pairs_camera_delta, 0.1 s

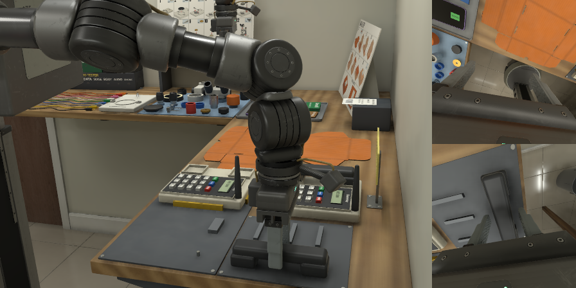R 101 167 769, 4 95 31, -30 31 -90, 56. L 36 -258 1447, 5 95 31, -15 32 -94, 110. Base. Camera 1240, -5 -95 -31

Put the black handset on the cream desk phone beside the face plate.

R: position x=-1 y=+0 z=+0 rotation rx=+0.0 ry=+0.0 rz=-0.1 grip=-30 | L: position x=+0 y=+0 z=+0 | base forward=+0 left=+0 turn_left=+0.0
